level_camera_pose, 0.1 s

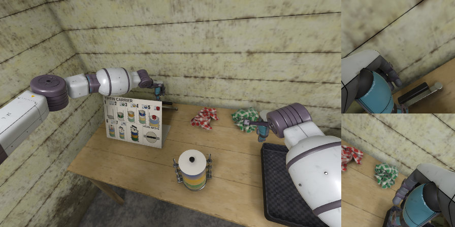R 296 603 422, -1 100 0, 38 0 92, 16, tips 22 40 153, 30 76 155, 6 76 154. L -182 711 904, -1 100 0, -31 -1 -95, 42, tips 21 -26 153, 30 -89 155, 6 -90 154. Base. Camera 858, -11 70 71, 99 15 0
R574651356499600500538500592016t500500500i500500500m500500500 L454678476499600500469499405042t500500500i500500500m500500500 B500500500

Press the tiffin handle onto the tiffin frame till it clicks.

Rt500501500 L454678476499600500469499405043i500499500
